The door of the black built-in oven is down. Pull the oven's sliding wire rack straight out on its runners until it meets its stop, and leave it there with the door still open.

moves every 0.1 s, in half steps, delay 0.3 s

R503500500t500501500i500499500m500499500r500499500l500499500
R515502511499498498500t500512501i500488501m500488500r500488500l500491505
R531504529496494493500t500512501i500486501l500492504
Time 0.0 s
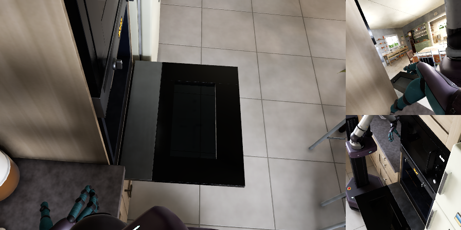C560 R445694301491544589592470524096t515488623i521606624m504606625r487607622l472604602e480615262

R556508552493486485500t500514501i500487500m500488500r500489500
R580512571492480478500t500511500i500490500m500488500r500488500l501489503
R597516586490476472500t500506500i500495500m500495500r500495500l500494502
R605520592489474471500t500504500i500496500m500495500r500496500l500496501
R608520595487474469500t500505500i500497500m500499500r500497500l499501499
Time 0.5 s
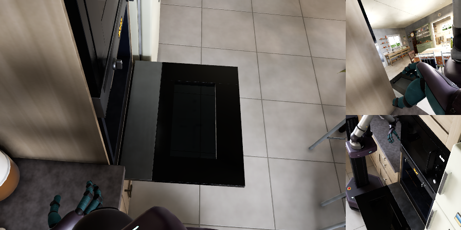C560 R452695307489548587588464531069t515505625i521588625m504590625r488591622l473591609e484612265

R606520599486472467500t501514500i500493500m500496500r500497500
R600520599486470467500t500505500i500497500m500498500
R593522600486468467500t500496500i500502500
R582522599488466466500
R572522599489464468500
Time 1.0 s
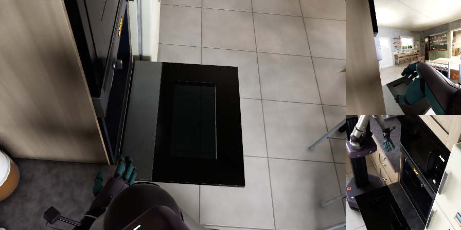C560 R472699327484558580571450550051t516517625i521580625m504584625r488585622l473583611e496605271

R559522596490462469500
R549524597491462471500
R535528596493460472500e503506544
R522530596495458473500
R511536592498456476500
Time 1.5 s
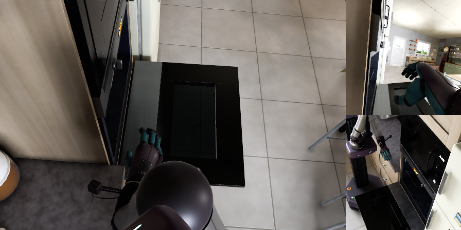C560 R486705347479568570544442569060t515509625i521584625m504584625r488585622l473583611e504603278

R505540587502454480500
R499546584503454485500
R495550582504452486500
R489550581507452489500
R485552582508450491500
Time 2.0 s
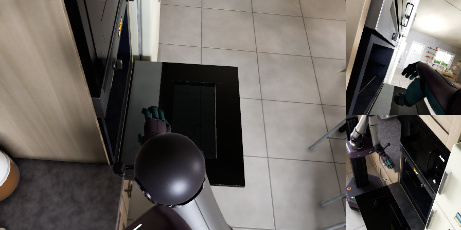C560 R488711364472573563514439578060t515509625i521584625m504584625r488585622l473583611e502606288

R479552585508450494500
R475550589509450495500
R470548592512450495500e493584594
R467544592512450495500
R462542592515450496500
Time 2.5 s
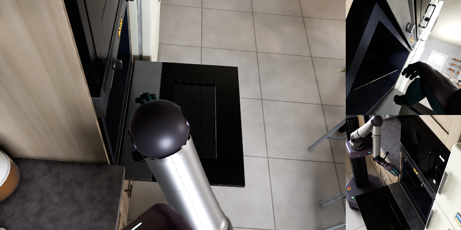C560 R484723382456573553481435574060t515509625i521584625m504584625r488585622l473583611e498621314

R462538592516452494500
R460536590516452494500
R459532588518452493500
R460530583518454493500
R463528577518458493500e505590550
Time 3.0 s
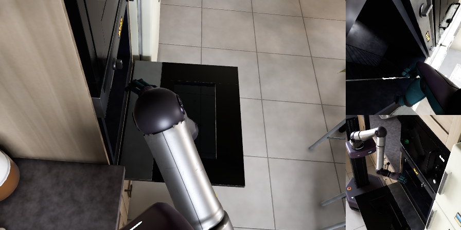C560 R476732401443571542456431557060t515509625i521584625m504584625r488585622l473583611e499638330

R467522564515466496500e505582540
R474518550513472497500
R483512532509482498500
R491504518506490498500
hold
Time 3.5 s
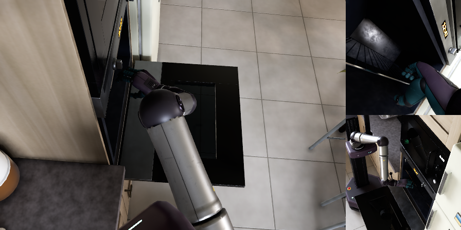C560 R468737415436570532440428535060t515509625i521584625m504584625r488585622l473583611e500654339

hold
hold
hold
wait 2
R505496496
hold
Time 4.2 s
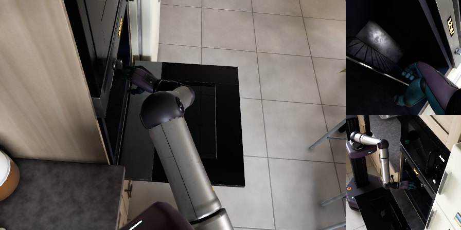C560 R467738418435569531437428530060t515509625i521584625m504584625r488585622l473583611e500657341

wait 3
R481502505t500505500i500495500m500495500r500495500l499502498
R460508515
R439512524t500505500i500495500m500495500r500495500
R431512529500498500500t500504500i500495500m500495500r500495500l500497500
R435508528t500504500i500495500m500495500r500495500l500494500
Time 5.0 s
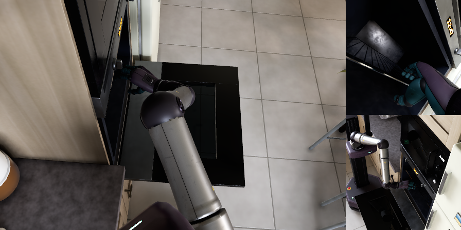C560 R467738418435569531437428530058t515510625i521583625m504583625r488584622l473584611e500657341

R444504523t500504500i500495500m500495500r500495500
R459500516t500504500i500495500m500495500r500495500l500495500
R473498512t500504500i500495500m500495500r500495500l500495500
Rt500504500i500495500m500495500r500495500l500495500
R496498501t500505500i500495500m500495500r500495500l500495500
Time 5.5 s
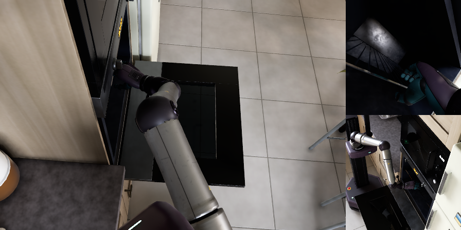C560 R453741424435570530437428530041t515518625i521574625m504574625r488575622l472579609e497663341

Rt499505500i500495500m500495500r500494500l500495500
Rt499505500i500495500m500495500r500494500l500495500
Rt500505500i500495500m500495500r500494500l500495500
Rt500506500i500495500m500494500r500494500l500495500
Rt500501500i500495500m500494500r500494500l500495500
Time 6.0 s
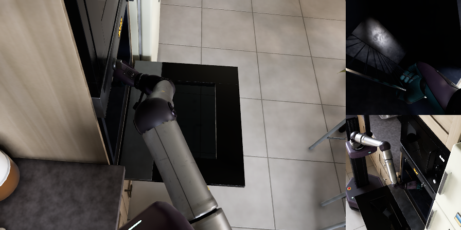C560 R450741425435570530437428530027t515524625i521566625m504566626r488566622l472571609e497664341

Ri500494500m500499500r500494500l500495500
Ri500496500m500500499r500494500l500495500
Rt501515496i500495498m500495498r500497500l500492500
Rt503527491i499490495m500492497r500496498
Rt504535486i499486493m500491496r501494497
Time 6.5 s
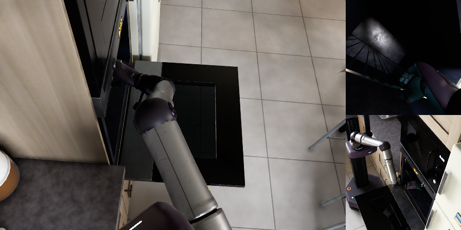C560 R450740425435569531437428529020t515525625i521559626m504561626r488557622l472563609e497664341

Rt504533487m500490496
Rt504531488
hold
hold
R504498499
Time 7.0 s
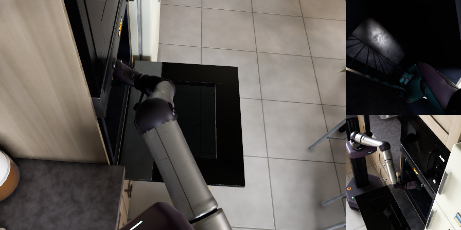C560 R450740425434568531438427528015t515529624i521558625m504561625r488557622l472556609e497665341

R507498499
R517498499
R532498497
R551498496
R569498495m501489495
R589498494
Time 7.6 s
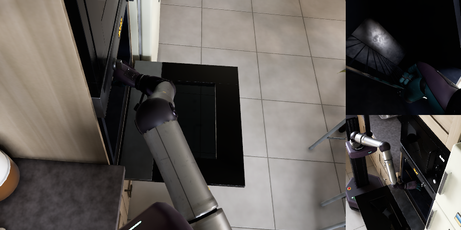C560 R451741425433567531439426528015t515530624i520558625m503561626r488557622l472556609e498665342

R607498494e533490512
R624498493e540492514
R636498491e548496517
R641498492e555496517
R644498492t503529489i500487495m501489495e559502518
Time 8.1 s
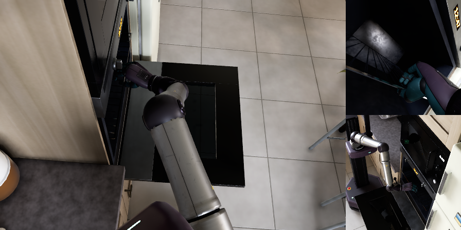C560 R464740424433567532439426528015t515530624i521558624m504561625r488557622l472556609e503664344

R643498491
R639498492
R627498491
R614498491
R597498492
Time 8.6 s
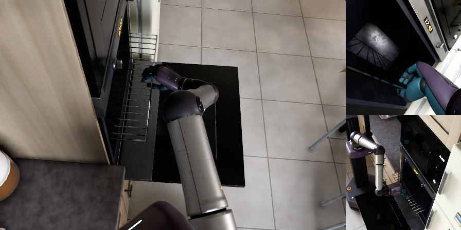C560 R490740423433567532439426528014t516530624i521558625m504560625r488556622l472556609e514665348

R582498492
R565498493
R552498494
R540498495
R532498494
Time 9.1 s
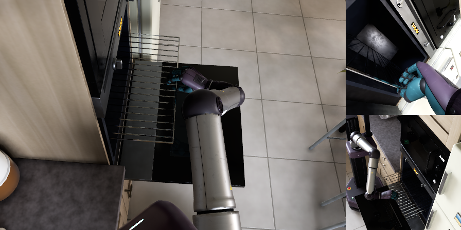C560 R513740422433567532439426528014t516530624i522558625m505560625r488557622l472556609e528667350

R527498495
R522498495
R517498496
R515498496t501529489m500488495r500493497
R515498496
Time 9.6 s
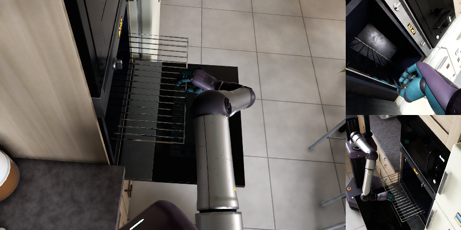C560 R520740422433567532439426528014t516530624i522558625m505560625r488557622l472556609e531668351

hold
hold
hold
R516498497t500514496i499493498m500493497r501496498
Rt500499500i499500500m500499500r501500500
Rt500497500i500502500m500502500r500502500l500502500
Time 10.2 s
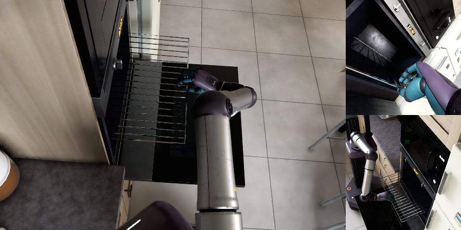C560 R521741421433567532439426528014t516531624i522558625m504561625r487557622l472556609e532668351

R506498498t500495500i501505500m500505500r499505500l500505500
R503498497t500489500i501512500m500511500r499516500l499514500
Rt500480501i500526500m500517500r500522500l499523501
R510496497t500471501i499532500m500528500r501527501l500534497
R520496496t500471500i499530500m500534500r501533500l501533493
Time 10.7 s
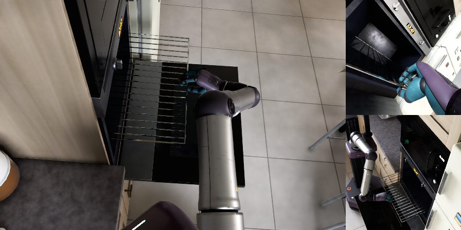C560 R524741421435569531437428529025t515526624i522564625m504566625r487563622l472562609e532668351

R542494494499500498500t500478498l501518494
R560492491497500497500t500489498i500509498r500515498l501509496
R577482486499500496500l500504498
R590470480499500496500i500504499
R595458473498500494500e540486495
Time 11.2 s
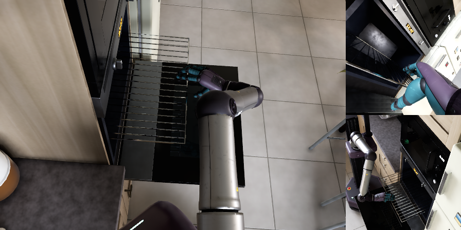C560 R527740421435570530437428530096t515490624i521602625m504605626r487604622l472600605e534668351

R594450469e539476491
R581446466498500494500e544462487
R568446467e550452482
R552452472497500497500e547448479
R537462479e534460482
